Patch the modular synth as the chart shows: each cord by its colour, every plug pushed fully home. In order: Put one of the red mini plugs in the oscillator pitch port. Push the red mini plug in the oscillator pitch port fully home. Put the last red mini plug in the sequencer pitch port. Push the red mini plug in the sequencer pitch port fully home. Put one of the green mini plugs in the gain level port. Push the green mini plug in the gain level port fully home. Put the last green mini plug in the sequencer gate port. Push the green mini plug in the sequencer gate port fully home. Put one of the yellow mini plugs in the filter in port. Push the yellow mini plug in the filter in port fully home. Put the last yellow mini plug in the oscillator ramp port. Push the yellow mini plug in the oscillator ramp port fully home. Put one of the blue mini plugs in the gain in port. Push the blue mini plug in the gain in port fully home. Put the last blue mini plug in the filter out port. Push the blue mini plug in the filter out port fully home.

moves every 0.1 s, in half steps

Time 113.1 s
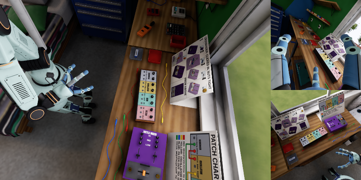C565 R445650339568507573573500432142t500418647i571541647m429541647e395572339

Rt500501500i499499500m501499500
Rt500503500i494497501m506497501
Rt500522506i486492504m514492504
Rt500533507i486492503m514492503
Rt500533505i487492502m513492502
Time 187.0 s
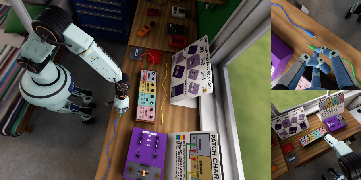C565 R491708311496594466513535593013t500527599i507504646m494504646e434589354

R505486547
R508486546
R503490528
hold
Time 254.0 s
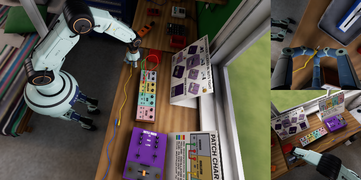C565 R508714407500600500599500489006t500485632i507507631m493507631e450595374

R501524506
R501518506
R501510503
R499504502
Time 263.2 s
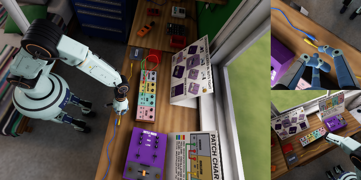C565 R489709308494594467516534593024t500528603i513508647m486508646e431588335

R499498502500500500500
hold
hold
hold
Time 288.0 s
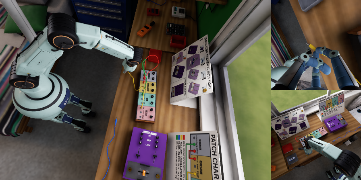C565 R499705390485594531541535416011t500526597i506504646m493504646e439596354

R501472506500482481500
R502442511498462463500
R500426512497452453500
R499426504495452449500
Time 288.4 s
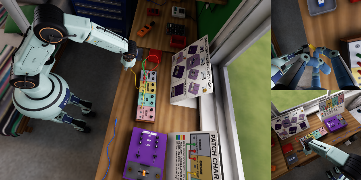C565 R499697391497596529562525425011t500526597i506504646m493504646e429587354

R499426490492456447500
R498426477489460445500
R495438453485466442500
R495450435480472439500
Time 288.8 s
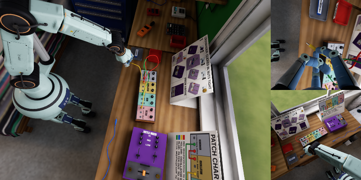C565 R500680386532591525586483452011t500526597i506504646m493504646e410574349

R502474427477482447500
R512498431478490454500
R521512435476492456500
R527526422470496451500
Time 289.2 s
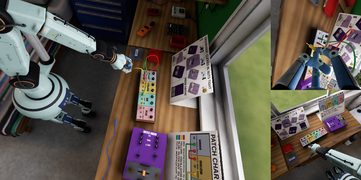C565 R503677370562577516577444468011t500526597i506504646m493504646e401570345

R533540409462500444500
R539548408456506443500
R542544432460508448500
R546542451468510458500
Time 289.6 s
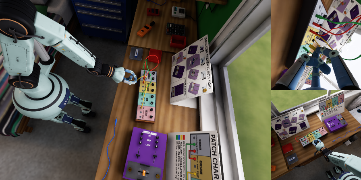C565 R512684352588547496547412489011t500526597i506504646m493504646e417577346

R548536467479508470500
R544530481491504485500
R537522491499502494500
R521510497
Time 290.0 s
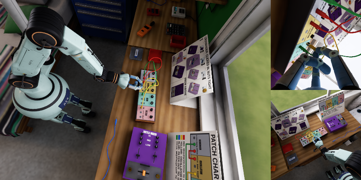C565 R521690347593534489534406496012t500526597i507504646m493504646e431588347

hold
hold
hold
hold
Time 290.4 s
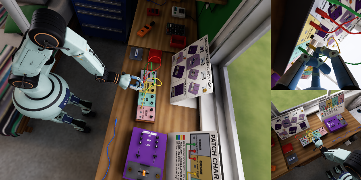C565 R522690347593534489534406496011t500526597i507504646m493504646e431588347

hold
hold
R500508500
R499514502
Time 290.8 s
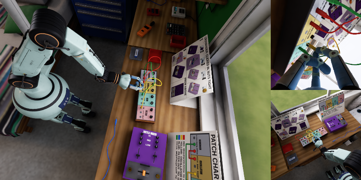C565 R522691347593534489534406496012t500526597i507504646m493504646e432589347

R499516502
R500512500
R500508500
R500508500
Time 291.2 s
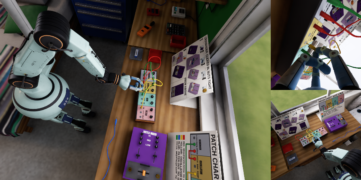C565 R522694347593534489534406496012t500526597i507504646m493504646e434591348

R500508500
R500506500
R500506500
R500508500
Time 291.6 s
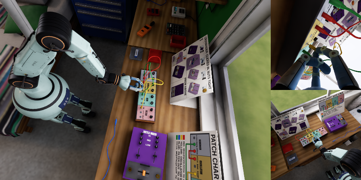C565 R522695347593534489534406496012t500526597i507504646m493504646e435592348

hold
hold
hold
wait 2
Rt500501501i504502500m496502500
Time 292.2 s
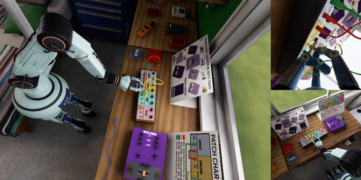C565 R522696347593534489534406496013t500526597i507505646m493505646e435592348

Rt500501502
Rt500501502
Rt500501503i504502500m496502500
Rt500501501i504502500m496502500
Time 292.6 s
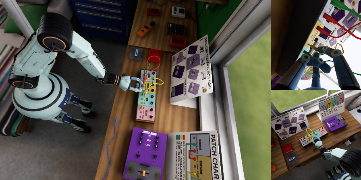C565 R522696347593534489534406496019t500527600i511507646m490507646e435592348

Rt500499498i504502500m495502500
Rt500499499i503501501m497501501
Rt500499499
Rt500500499
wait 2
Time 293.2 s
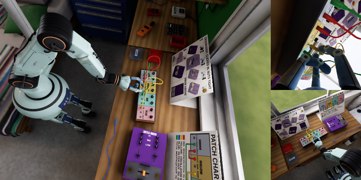C565 R522696347593534489534406496025t500527598i515509647m485509647e435592348

Rt500500501
R500500500499500502500t500501505
R501500498500500514500t500501504
R503498499502500526500
R509496501503500521500
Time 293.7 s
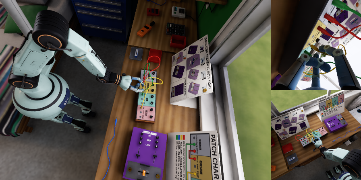C565 R522696347591541489540409495026t500528602i515509647m485509647e432589347

R513498502501500513500
hold
hold
R500500500
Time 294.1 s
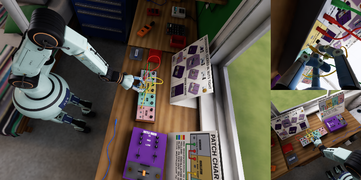C565 R524696347587548489548412495026t500528602i515509647m485509647e431588347

hold
hold
Ri490494499m509494499
hold
hold
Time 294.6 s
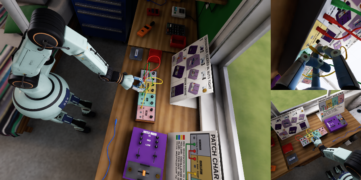C565 R524696347587548489548412495018t500528602i510506647m490506647e431588347

Ri493495497m508495497
Ri489493495m512494495
Ri486492492m516492492
Ri482492490m517492491
